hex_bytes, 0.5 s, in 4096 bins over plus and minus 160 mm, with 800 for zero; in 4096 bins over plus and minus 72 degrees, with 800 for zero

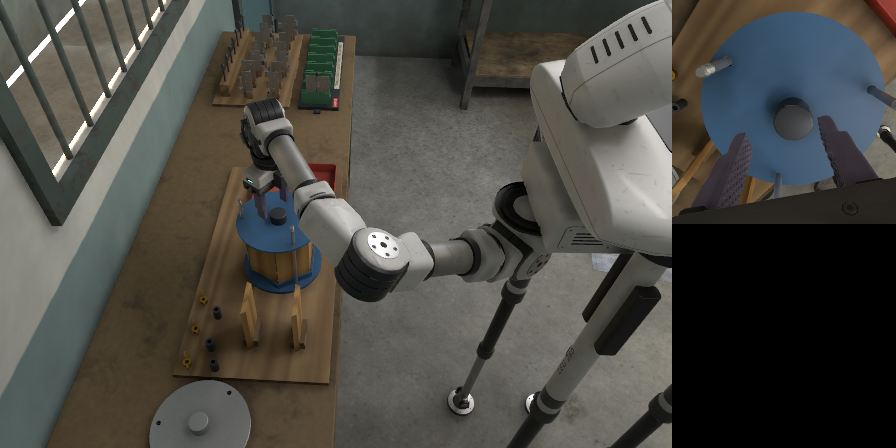R -128 790 797, 0 100 -1, 63 1 78, 58. Camera 1829, 1 73 68, 100 -1 0

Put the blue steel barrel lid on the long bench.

7F084A8A1800800800798
